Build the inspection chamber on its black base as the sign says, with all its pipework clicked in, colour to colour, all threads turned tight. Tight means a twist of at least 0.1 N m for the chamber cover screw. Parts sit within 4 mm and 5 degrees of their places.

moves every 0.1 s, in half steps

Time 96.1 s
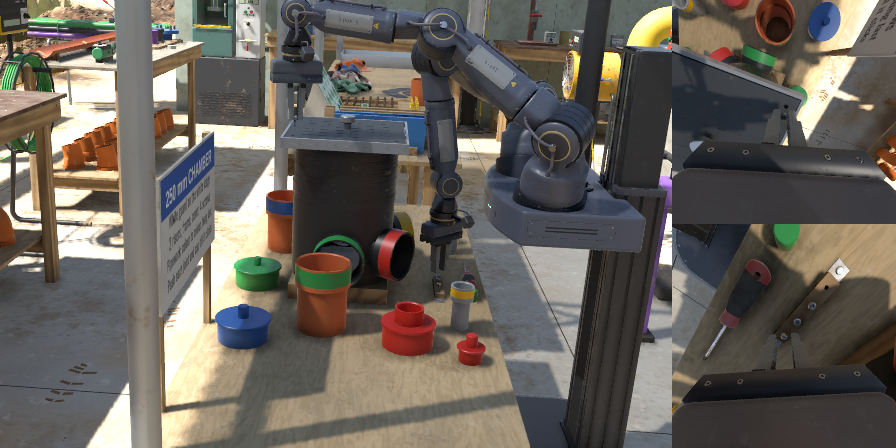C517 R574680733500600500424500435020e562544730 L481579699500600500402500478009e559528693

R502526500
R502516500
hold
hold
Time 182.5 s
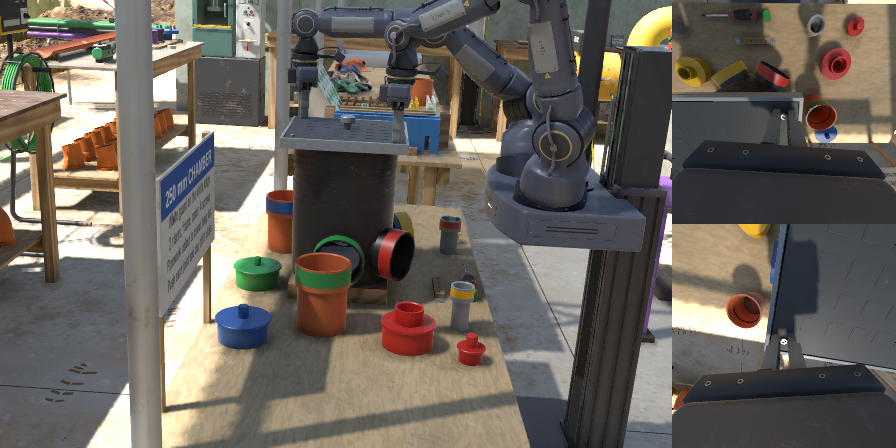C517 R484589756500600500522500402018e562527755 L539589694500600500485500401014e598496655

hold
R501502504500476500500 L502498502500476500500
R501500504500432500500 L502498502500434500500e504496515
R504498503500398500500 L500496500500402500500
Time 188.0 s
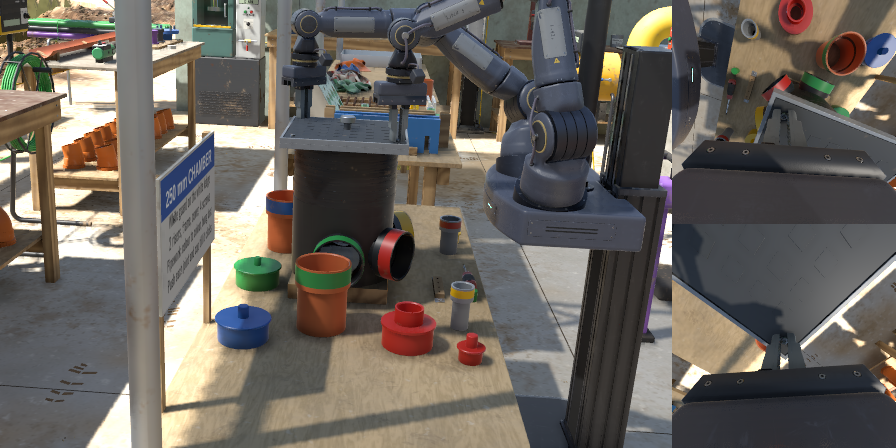C517 R484589757500600500421500439010e560528773 L539588694500600500401500485009e610496694

R502500500500614500500 L502498498500608500500
R502500500500614500500 L502498498500610500500
R502500500500616500500 L502498498500612500500
R502500500500616500500 L502498498500612500500
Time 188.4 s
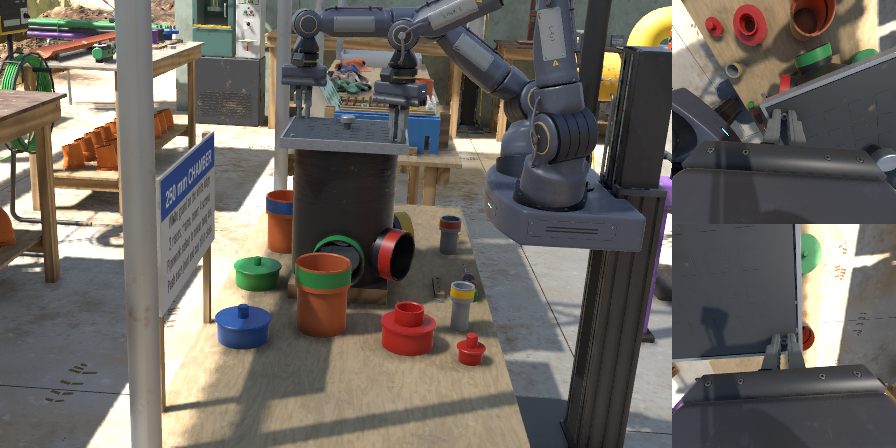C517 R484589757500600500401500516010e561527771 L539588694500600500420500560009e608493682

R502500500500612500500 L502498498500608498500e487498464
R502500500500612500500 L502498498500608498500
R502500500500616500500 L502498498500612498500
R502500500500614500500 L502500500500612500500
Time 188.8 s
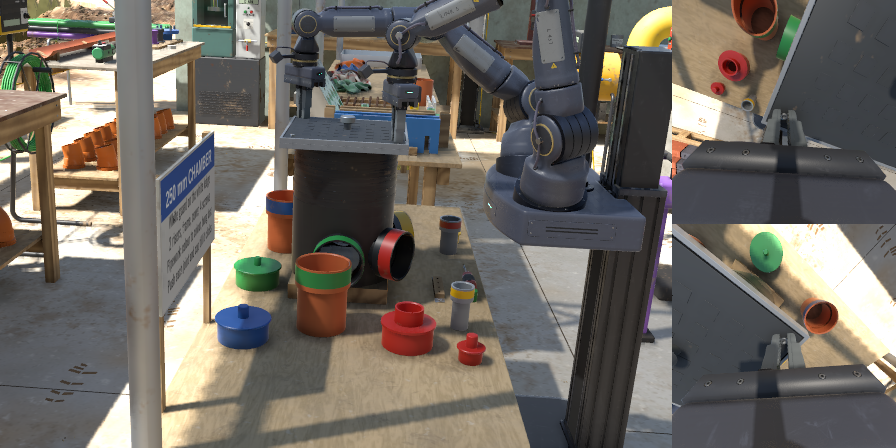C517 R484589757500600500443500582010e561526768 L539588694500600500484500599009e605493674

R502500500500614500500e499500478 L502500500500610500500
R502500500500616500500 L502500500500610500500
R502500500500614500500 L502500500500610498500
R502502500500612500500 L502500500500610498500
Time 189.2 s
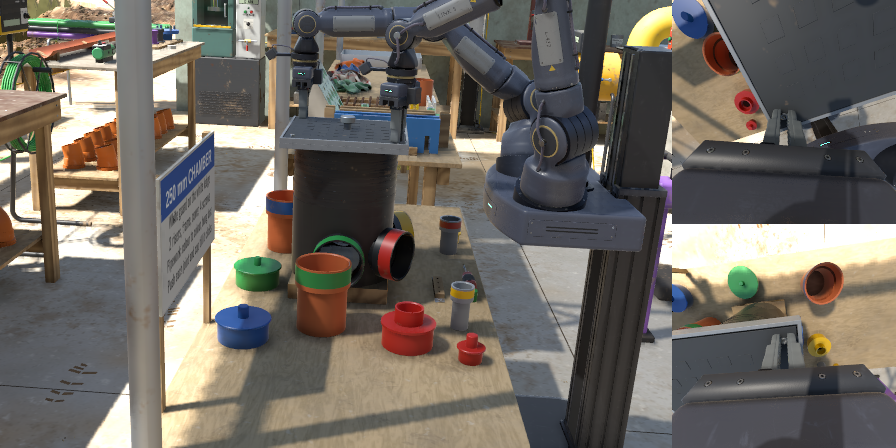C517 R484589757500600500520500598010e562526764 L539588694500600499559500581009e603493668

R502502500500612500500 L502500500500610498500e490504482
R502502500500614500500 L502500500502610500500
R502502500500614500500 L502500500502610500500
R502502500500616500500 L502500500500612500500
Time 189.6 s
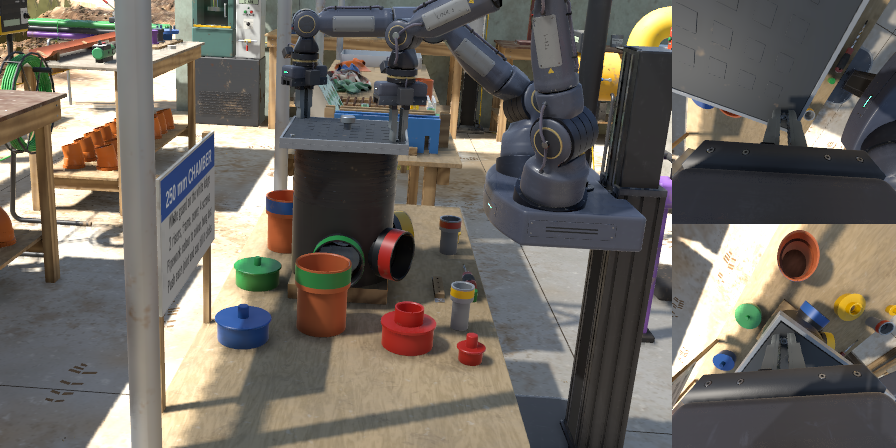C517 R484589757500600500584500554010e562526762 L539588694500600500599500516009e601494663

R502502500500614500500 L502500500500610498500
R502502500500614500500 L502500500500612498500
R502502500500614500500 L502500500500610500500e491502489
R502502500500616500500 L502500500500612500500
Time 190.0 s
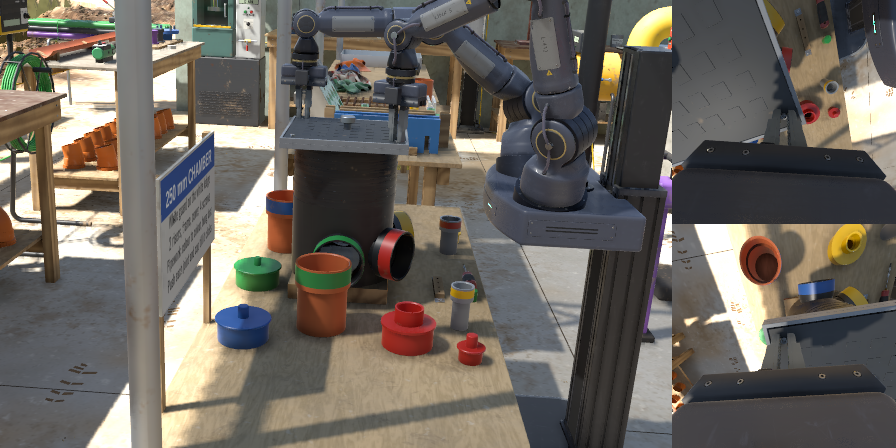C517 R484589757500600500597500476010e562526759 L539588694500600500581500441009e600495659

R502502500500616500500 L502500500500612500500
R502502500500612500500 L502500500500610500500
R502502500500614500500 L502500500500612500500
R502502500500616500500 L502500500500614500500
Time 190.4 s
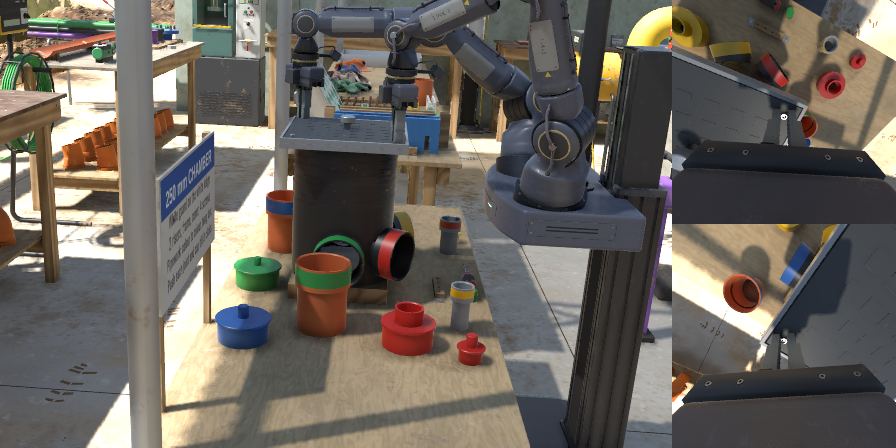C517 R484589757500600500551500414010e562527756 L539588694500600500516500401009e598495656

R502502500500590500500 L502500500500586498500
R502502500500548500500 L502500500500546498500
hold
hold
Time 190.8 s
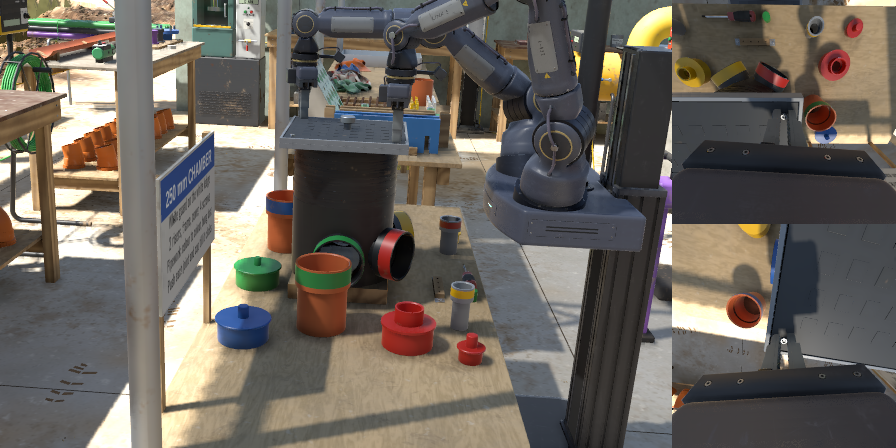C517 R484589757500600500521500402010e562527755 L539588694500600500486500401009e597496655

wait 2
R502502500500500500510 L502500500500500500510
R502502500500500500508 L502500500500500500508
hold
R502502500500498500500
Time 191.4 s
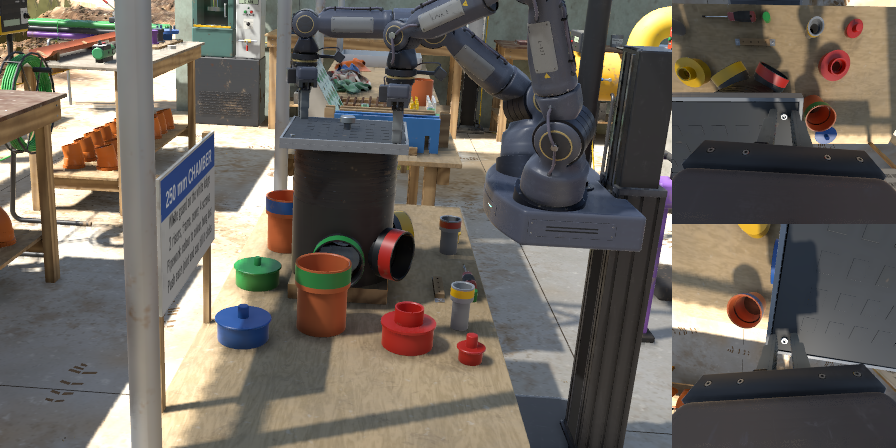C517 R484589757500600500521500402019e562527755 L539589694500600500486500401019e597496655

hold
hold
R504502501500490500500 L502498500500492502500
R504502501500454500500 L502498500500456502500e507496511
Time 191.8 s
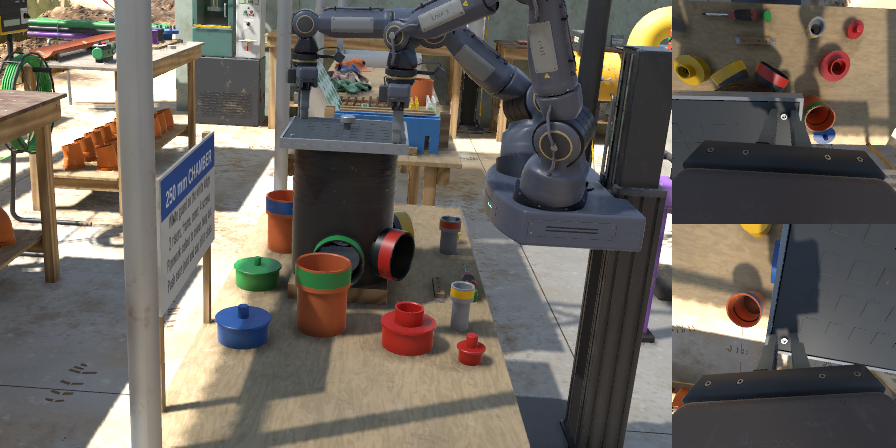C517 R483589757500600500526500403018e562527755 L538589694500600500490500400017e597496655

R504500501500414500500 L504496501500418500500
R504498503500390500500 L504496501500394500500
R504498503500384500500 L502496500500390500500
R502498500500382500500 L502496500500388502500
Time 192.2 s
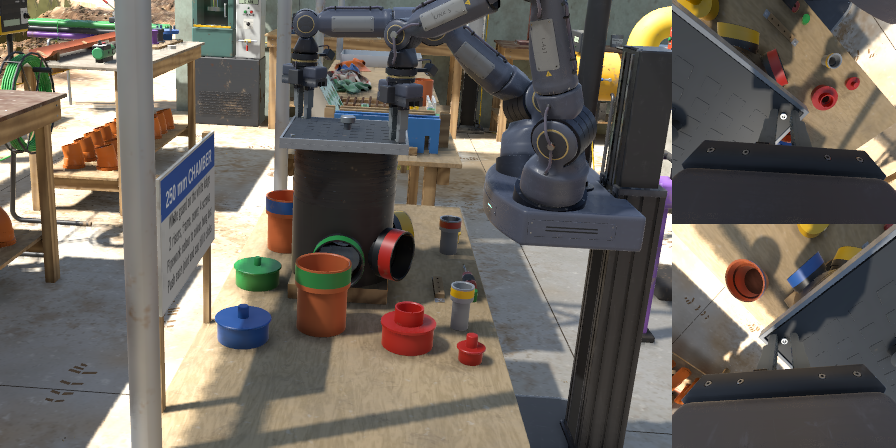C517 R484589757500600500585500448018e562526757 L539588694500600500559500419017e599495657

R502496498500386500500 L502496500500390502500
R502496500500388500500 L502498500500390500500
R504498501500388500500 L502500500500390500500e505496525
R504498501500384500500 L502500502500388500500
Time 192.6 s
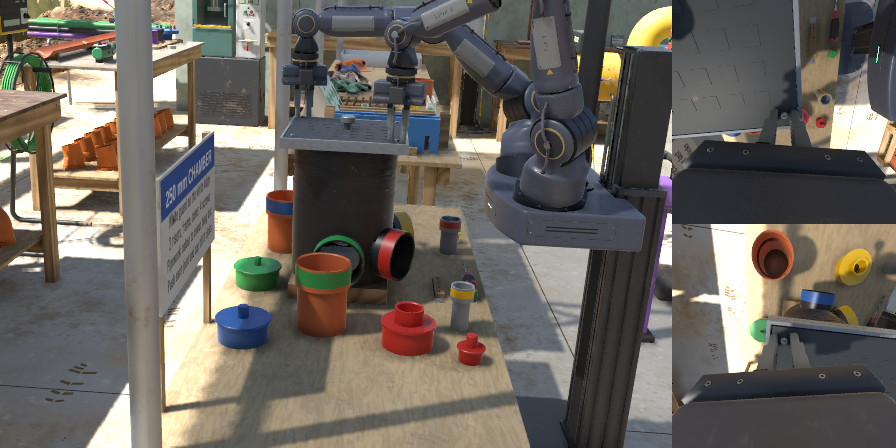C517 R484588757500600500597500524018e562526760 L539588694500600500599500484017e601494660

R504498501500384500500 L504498503498388500500
R502498500500384500500 L502498500500388500500
R502500500500386500500 L502498498500390500500
R502498500500386500500 L502498498500388500500
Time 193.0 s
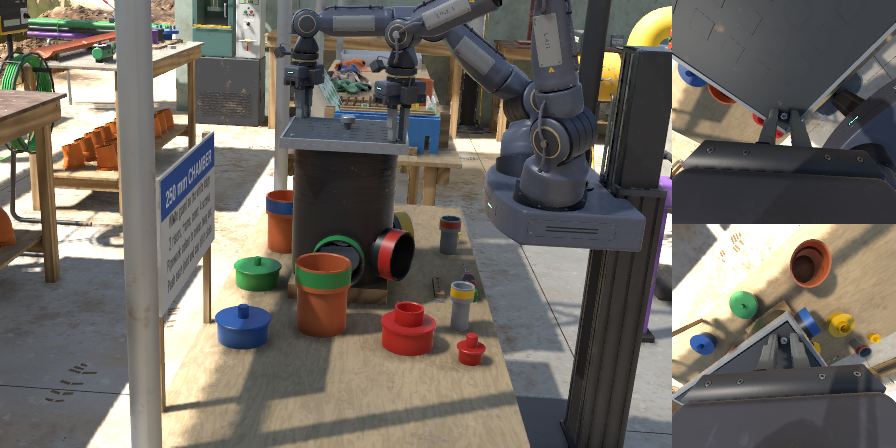C517 R484588757500600500549500587018e562526763 L539588694500600500581500559017e602493664

R502498500500388500500e495506505 L502498500498390500500e508498529
R502498500500386500500 L502500502500388500500
R504498499500386500500 L504500501500392502500
R504498501500386500500 L504498499500390502500
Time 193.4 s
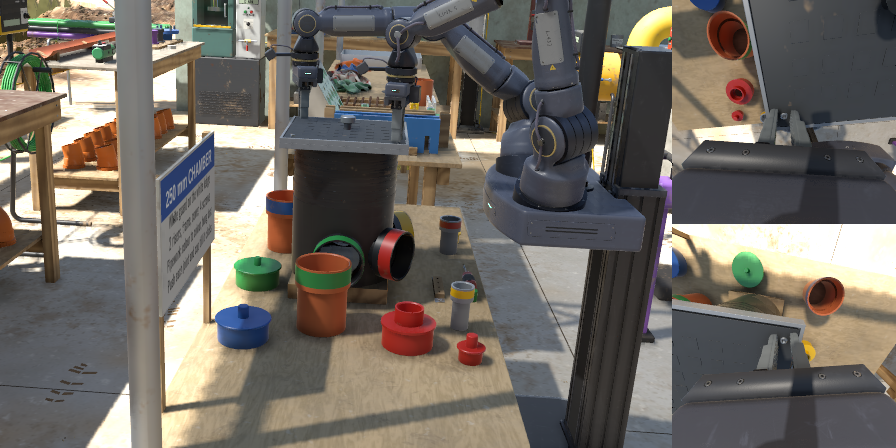C517 R484588757500600500471500596018e562526765 L539588694500600500515500599017e604493669

R502498500500384500500 L504498501500388500500e509500538
R502500500500388500500 L502498500500390500500
R502500500500388500500 L500498500500390500500
R504498501500386500500 L502498500500390500500
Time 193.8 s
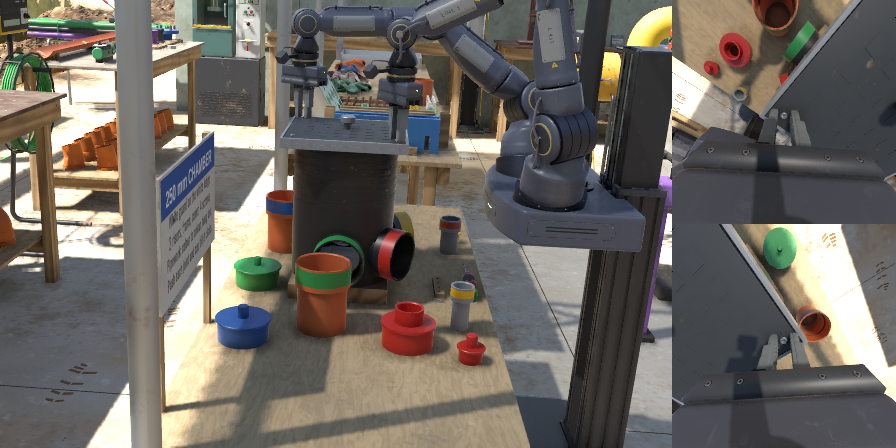C517 R484588757500600500416500554018e561526768 L539588694500600500449500586017e606493676

R502498500500386500500 L502500500500390500500
R502498498500386500500 L504500501500390500500
R502498498500384500500 L502498500500388500500e510508556
R502498500500386500500 L502498500500388500500
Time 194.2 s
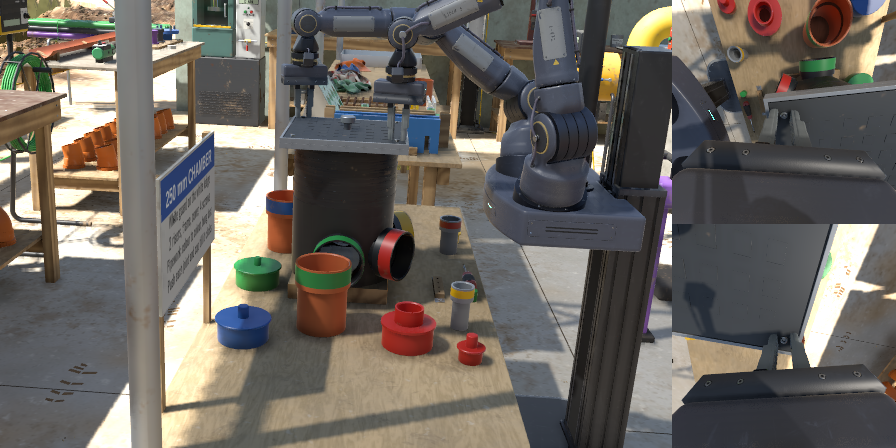C517 R484588757500600500405500467018e561527771 L539588694500600500401500516017e608494685

R502498500500384500500 L502498500498388502500
R502500500500386500500 L502500500498390500500
R504502499500386500500 L504502501500390500500
R504502499500386500500 L502502498500390502500
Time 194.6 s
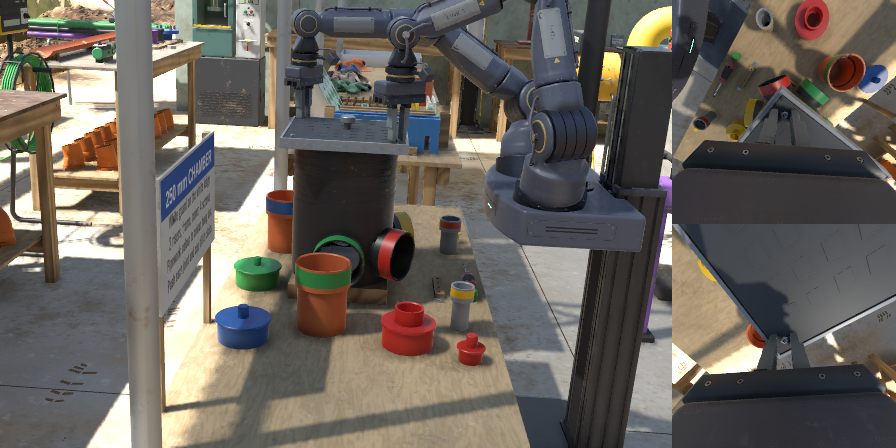C517 R484588757501600500449501414018e560528773 L539588694500600500414500450017e610497697

R502500498500394500500 L502502498500398502500
R502500500500430500500 L502500500500434500500
L502500500500474500500
hold
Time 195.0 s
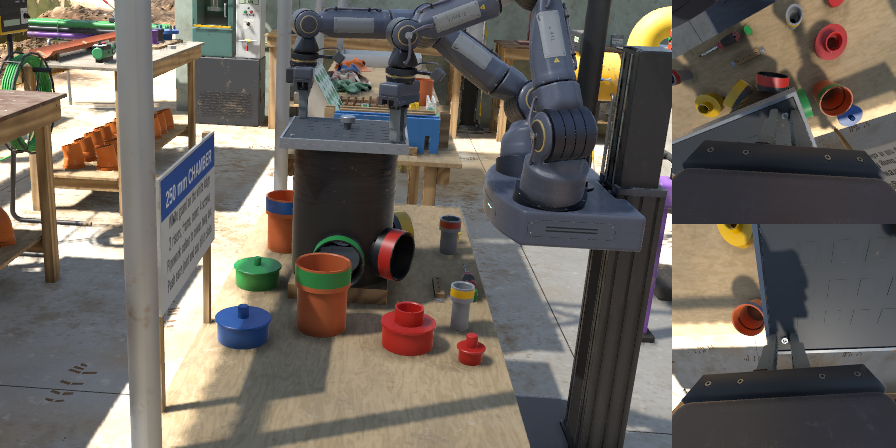C517 R483589757500600500498500400018e560529775 L539588694500600500448500414017e611500705

hold
R504500499500500500483 L502500498500502500483
hold
L502498498500500500500
hold
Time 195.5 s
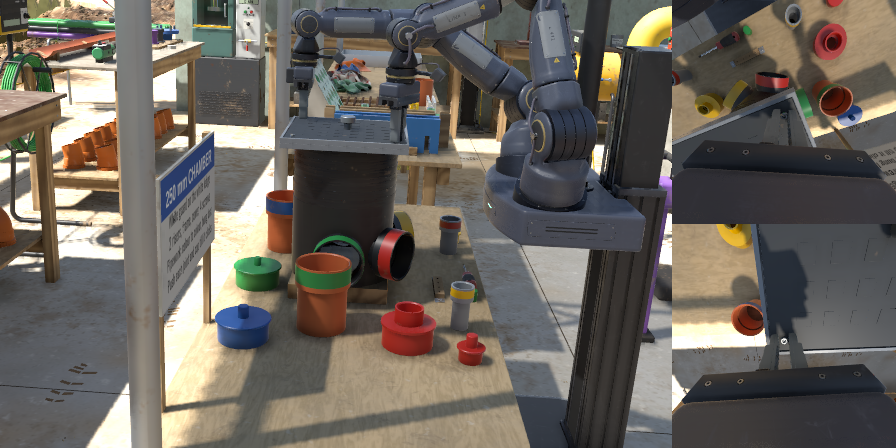C517 R484589757500600500498500400011e560529775 L539588694500600500448500415010e611500705

hold
R502500500
R502500500500508500500 L502498500500508500500
R502500500500544500500 L504498501500544500500
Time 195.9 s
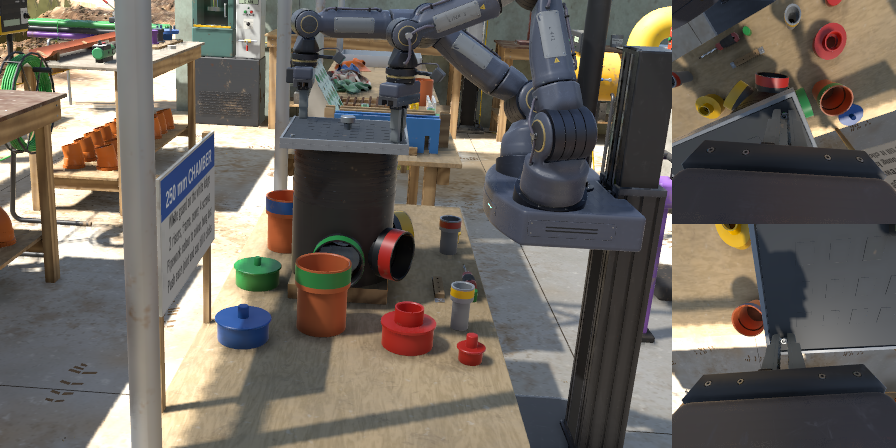C517 R484589757500600500493500400010e560529775 L539588694500600500444500417009e611500705

R502500500500586500500 L504498501500584500500
R502500500500610500500 L502498498500606500500
R502500500500614500500 L502498498500610498500
R502500500500614500500 L502498498500610498500
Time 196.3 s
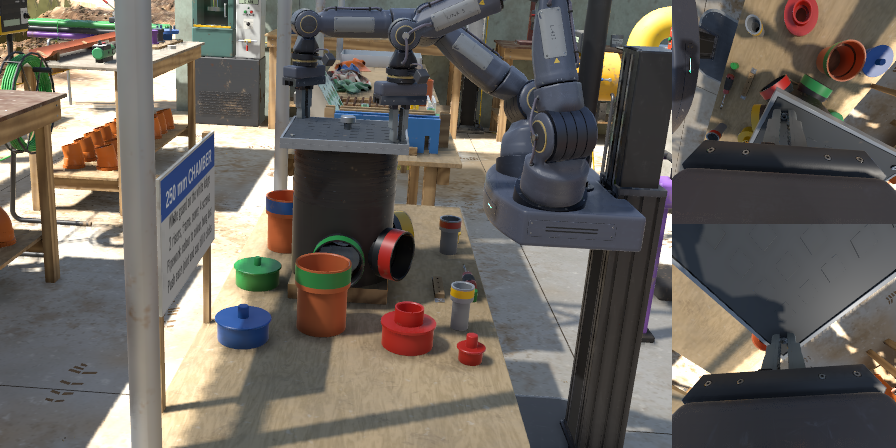C517 R484589757500600500427500431010e560528773 L539588694500600499403500476009e610496694

R502500500500616500500 L502498498502610498500
R502500500502616500500 L502498498502612500500
R502500500502616500500 L502498498500612500500e486492454
R502500500500612500500 L500498498500608500500
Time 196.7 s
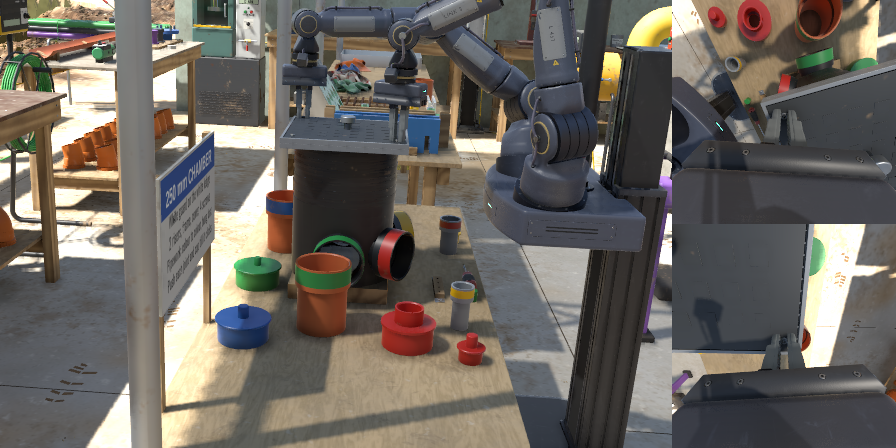C517 R484589757500600500400500506010e561527771 L539588694500600500414500552009e608493683

R502500500500614500500 L500498498500610500500
R502500500500614500500 L502498498500610500500
R502500500500616500500 L502498500500612500500
R502500500500614500500 L502498500500610498500
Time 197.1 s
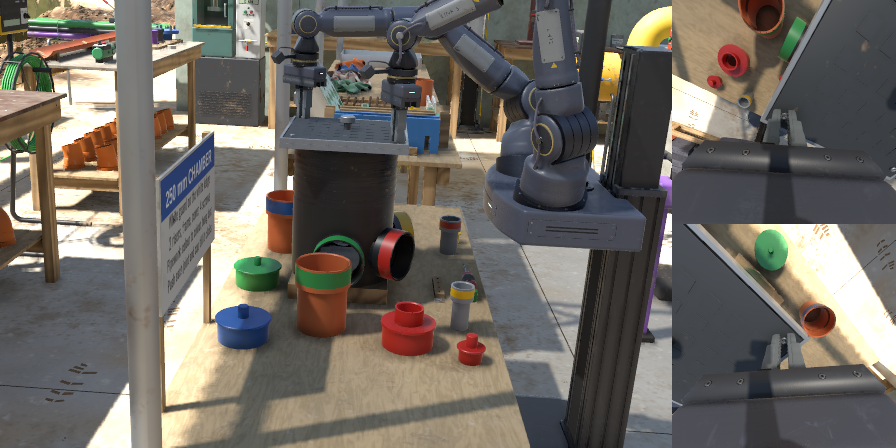C517 R484589757500600500435500576010e561526768 L539588694500600500475500597009e605493674

R502502500500616500500 L502498500500612498500
R502502500500614500500 L502498500500610500500e489502478
R502502500500612500500 L502500500500610500500
R502502500500614500500 L502500500500610500500
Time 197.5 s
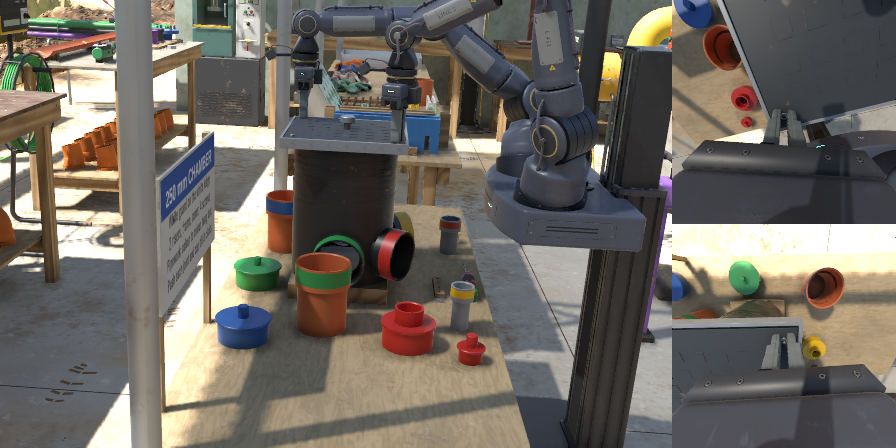C517 R484589757500600500510500600010e562526765 L539588694500600500551500586009e603493668

R502502500500612500500 L502500500500610500500
R502502500500614500500 L502500500500610500500
R502502500500612500500 L502500500500608498500
R502502500500614500500 L502500500500610498500
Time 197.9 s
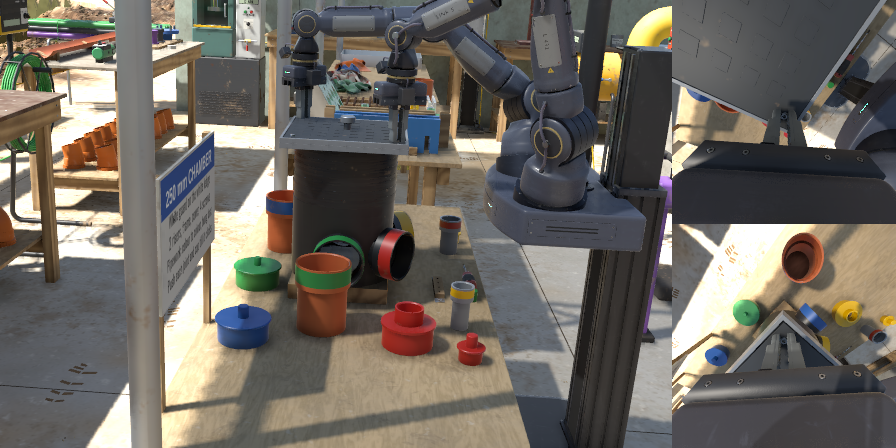C517 R484589757500600500578500562010e562526763 L539588694500600500597500525009e601494663

R502502500500614500500e499508478 L502500500500610498500e494504487
R502502500500614500500 L502500500500612500500
R502502500500616500500 L502500500500612500500
R502502500500614500500 L502500500500610498500
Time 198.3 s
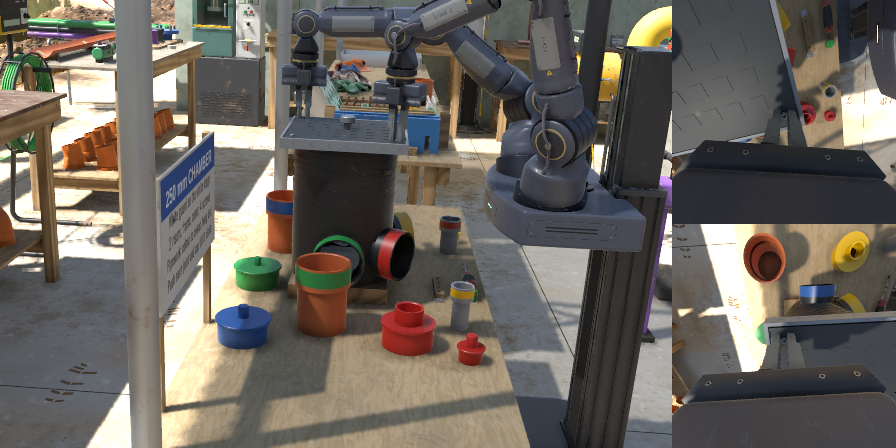C517 R484589757500600500599500486010e562526759 L539589694500600500586500450009e600495660

R502502500500614500500 L504500501500612498500
R502502500500614500500 L504500501500612498500
R502502500500616500500 L504500501500612500500
R502502500500614500500 L504500501500610500500
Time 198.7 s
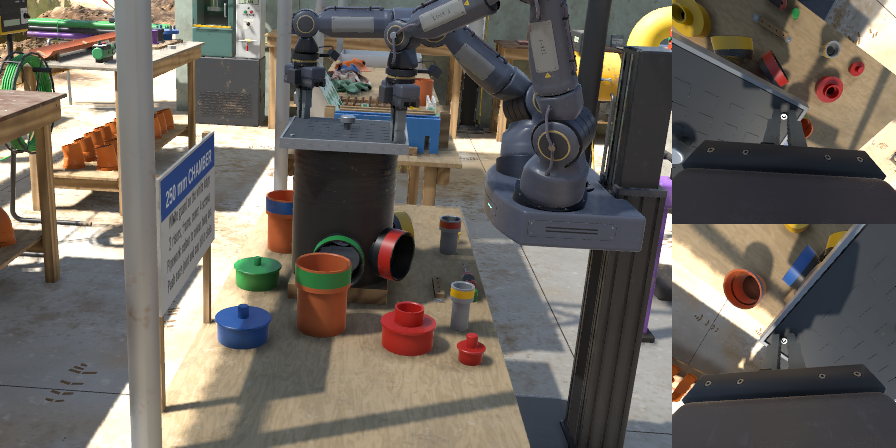C517 R484589757500600500559500419009e562527756 L538589694499600500526500403009e598496656

R502502500500606500500 L504500501500602498500e493502493
R502502500500570500500 L504500501500568498500
R502502500500528500500 L504500499500526498500
hold
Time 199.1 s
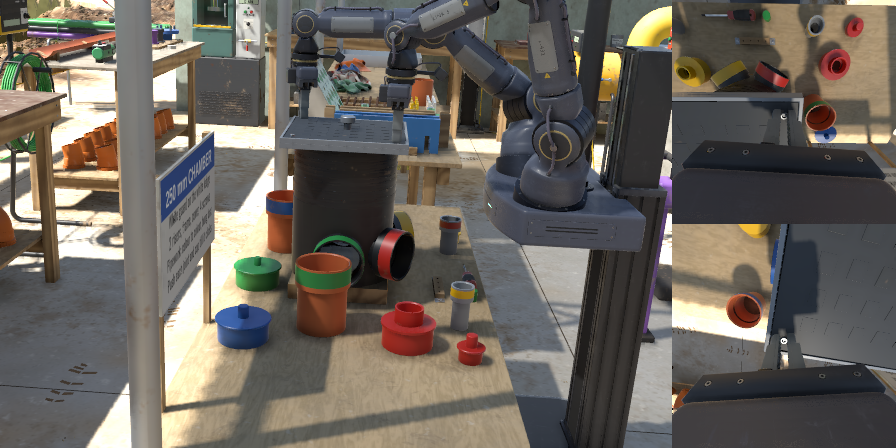C517 R484589757500600500521500402009e562527754 L538589694500600500485500401009e598496655

L504500499500500500500
hold
hold
R502502500500498500510 L504500499500498498510
R502502500500498500508 L504500499500498498508
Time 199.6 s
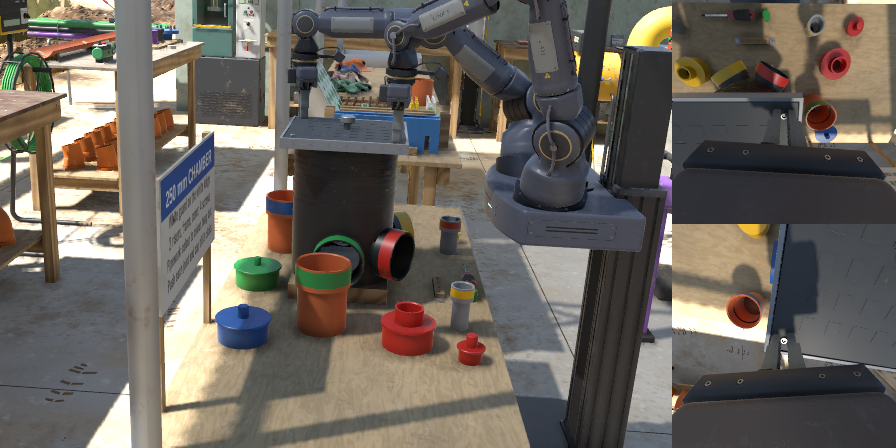C517 R484589757500600500521500402009e562527754 L539589694500600500485500401009e598496655

hold
L502500500500500500500
R501502504500492500500 L500500502500492500500
R502502502500454500500 L500498502498456500500
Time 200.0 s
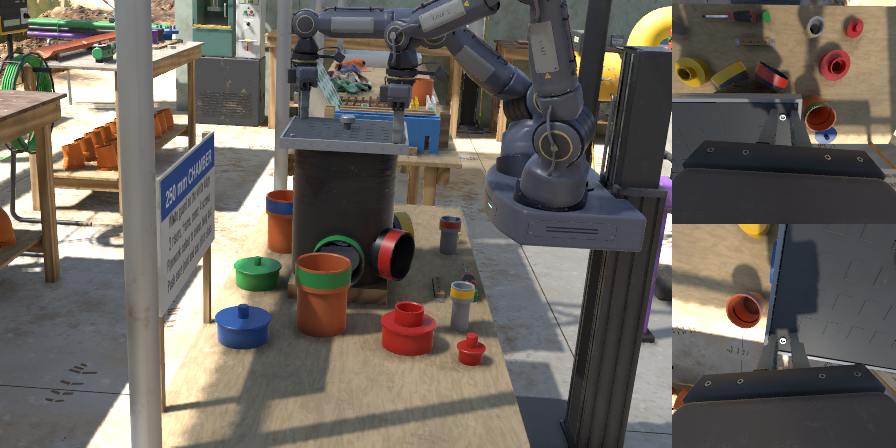C517 R484589757500600500523500403017e562527754 L539589694500600500487500401017e598496655

R502500502500412500500 L502496502498416500500
R504498501500390500500 L502496500500394502500
R504498501500386500500 L504496501500390502500
R504498501500384500500 L504496501500388502500
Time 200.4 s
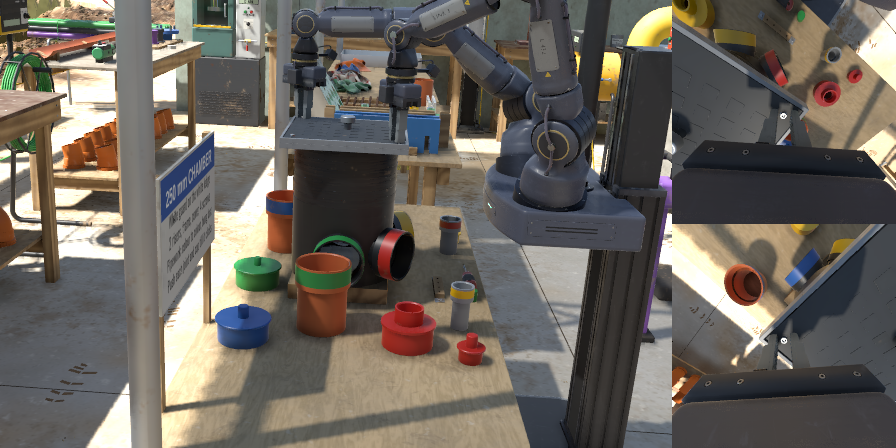C517 R484589757500600500579500439017e562526757 L539588694500600500551500414017e599495657

R504498501500386500500 L502498500500390500500
R504498501500384500500 L502498500500388500500e507496523
R502498500500384500500 L502498500500388500500
R502498500500386500500 L502498502500388502500
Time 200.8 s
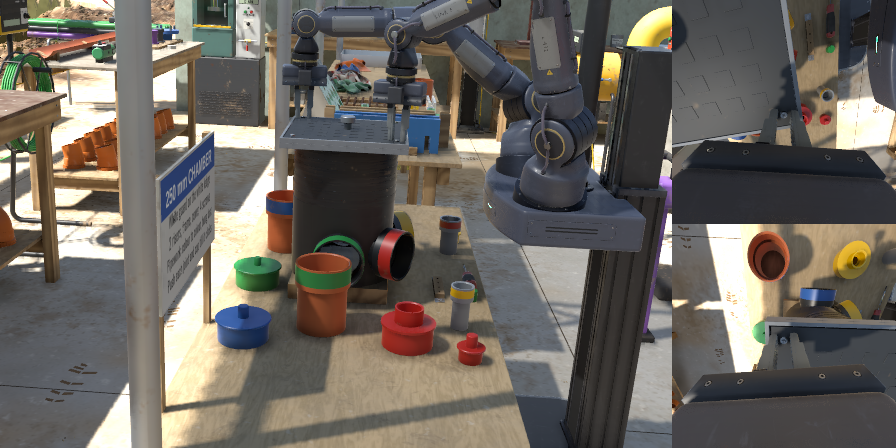C517 R484588757500600500599500516017e562526760 L539588694500600500597500476017e601494660

R502498500500388500500 L502500500500390500500
R502498500500388500500 L502500500500392500500
R502498500500386500500 L502498500500388500500
R504498501500386500500 L502498500500388500500e506496527
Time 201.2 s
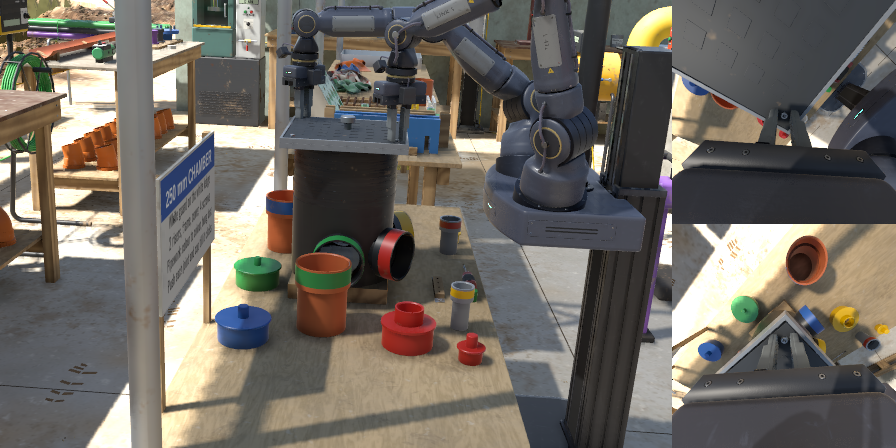C517 R484588757500600500565500576017e562526763 L539588694500600500591500542017e602494664

R504498501500386500500 L502498500500390500500
R502498500500386500500 L502500500498390500500
R502500500500386500500 L504500501498388500500
R502500500500386500500 L504500501500388500500
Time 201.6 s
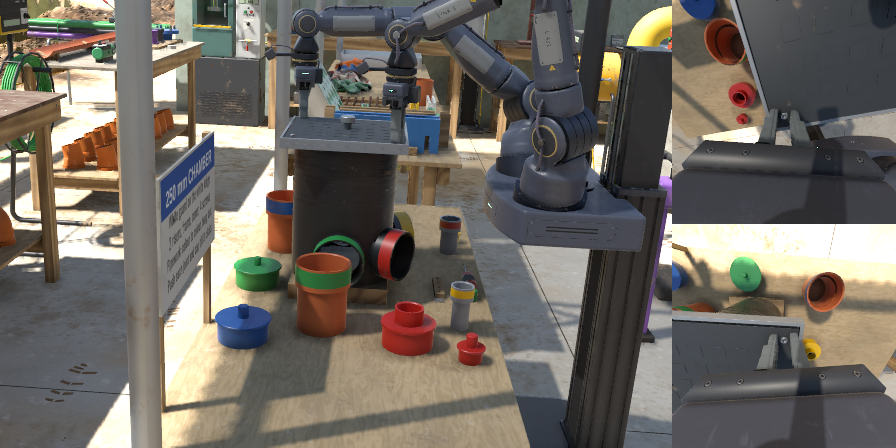C517 R484588757500600500482500598017e562526766 L539588694500600500525500597017e603493669

R504498501500384500500 L504498501500388502500
R502498498500384500500 L502498498500388502500e511500538
R502498500500384500500 L502498500500388500500
R502500500500386500500 L502500500500390500500
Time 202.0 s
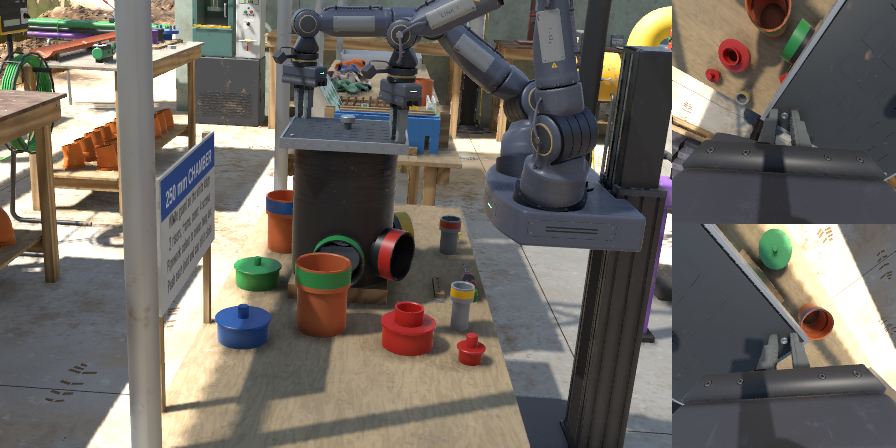C517 R484588757500600500416500554017e561527769 L539588694500600500449500586017e606493676

R502498500500386500500e497504504 L502498500500390500500
R504498499500386500500 L502498500500390500500
R504498499500386500500 L502498500500388500500
R502500500500388500500 L502500500498390502500
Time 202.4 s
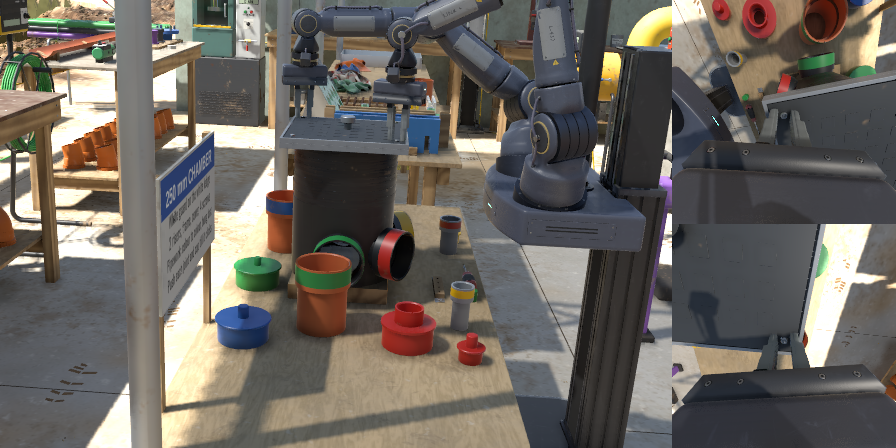C517 R484588757500600500403500477017e561527771 L539588694500600500403500525017e608493684

R502500500500386500500 L502500500498388502500e510514562
R502500500500388500500 L504500501500392500500
R502500500500386500500 L502500500500390500500
R502502500500386500500 L502502500500390500500
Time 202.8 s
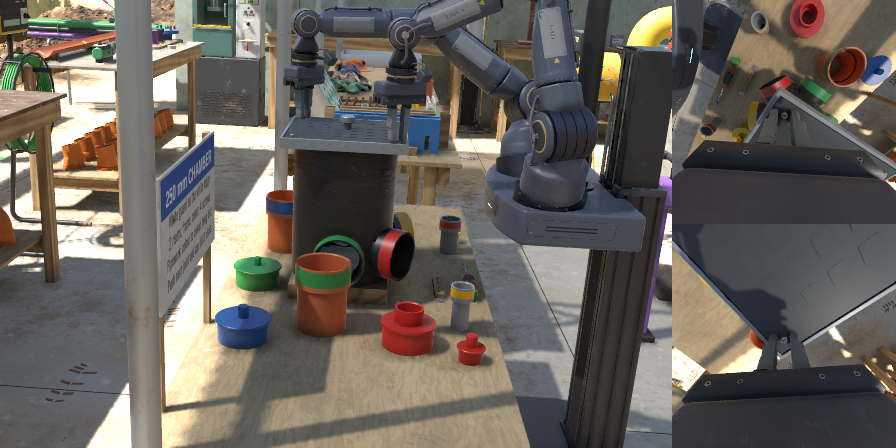C517 R484588757500600500449500414017e560528773 L539588694500600500414500449017e610496696

R502502498500394500500 L502502500500398502500
R504502499500432500500 L504502499500436502500
L502500498500474500500
hold
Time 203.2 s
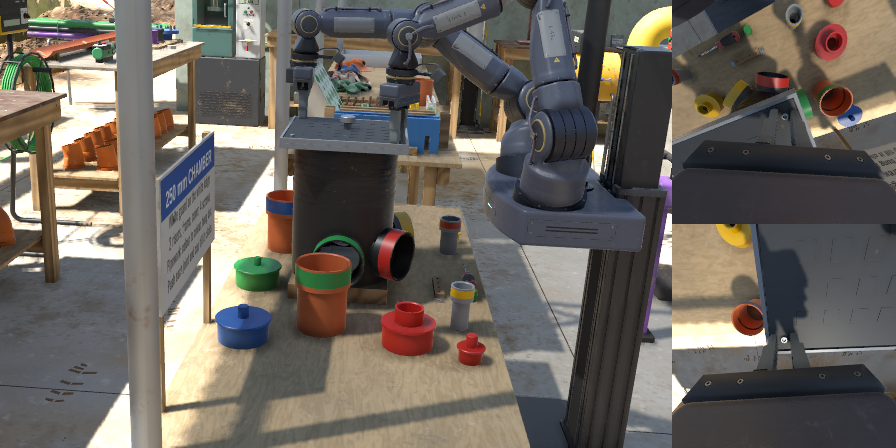C517 R483589757500600500497500400018e560529775 L539589694500600500448500414017e611500704

hold
R504502499500500500483 L502500498500502500483
hold
hold
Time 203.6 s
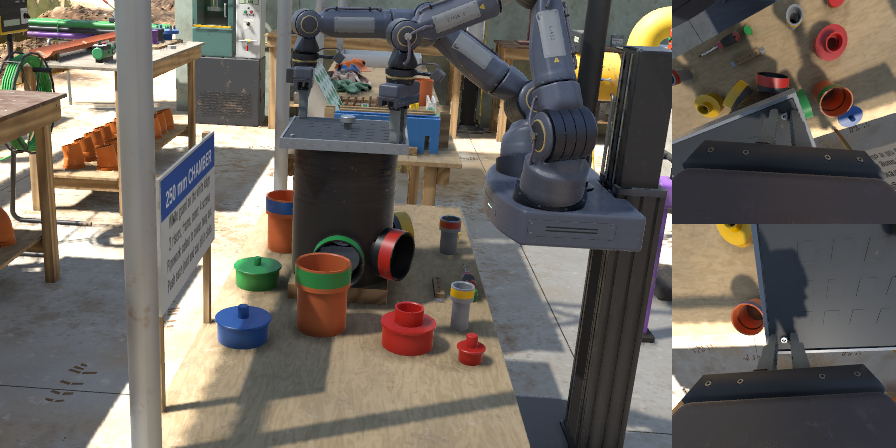C517 R483589757500600500498500400016e560528775 L539589694500600500448500414016e611500704

hold
hold
hold
R504502501500508498500 L504498501500506500500
R504502501500546498500 L504498501500542500500
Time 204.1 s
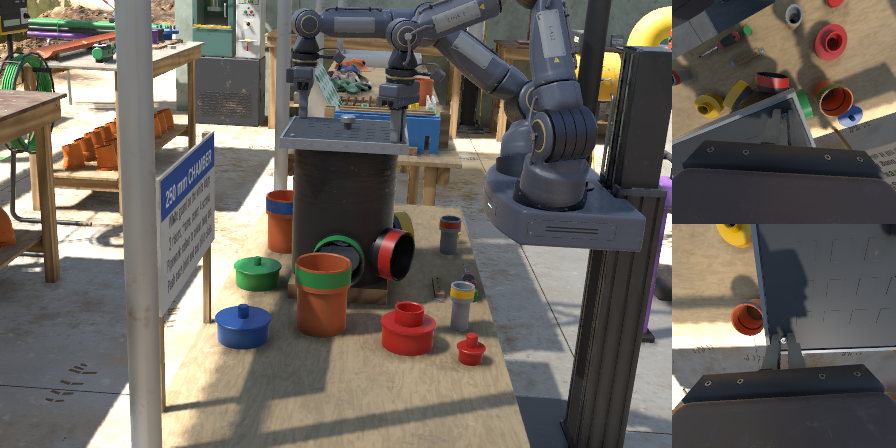C517 R484589757500600500497500400010e560529775 L539589694500600500447500415009e611499704

R504502501500588500500 L504498501500584500500
R504502499500610500500 L502498498500606500500
R504502499500614500500 L502498498500610500500
R502502498500614500500 L502498498500610500500
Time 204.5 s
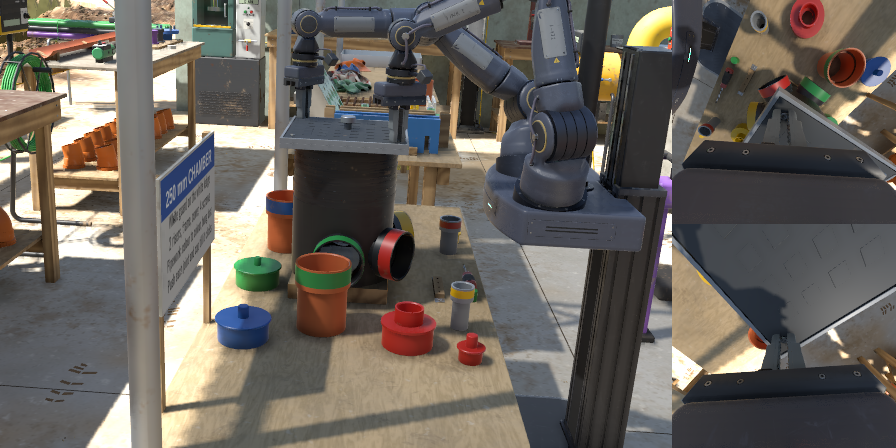C517 R484589757500600500435500424010e561528773 L539589694500600500406500466009e610495693

R502502498500618500500 L502498498502612500500
R502502498500616500500 L502498498502610498500e486492454
R502502498500618500500 L502498498500610498500
R502502498500616500500 L502498498500608500500
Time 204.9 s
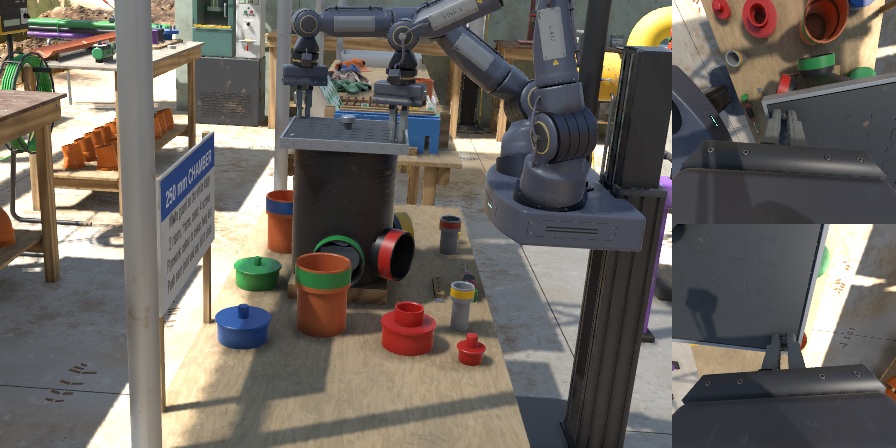C517 R484589757500600500401500484010e561527771 L539589694500600500406500533009e607493682

R502502498500618500500 L502498498500612500500
R502502498500614500500 L502498498500610500500
R500502498500614500500 L502498500500610500500
R500502498500618500500 L502498500500612500500
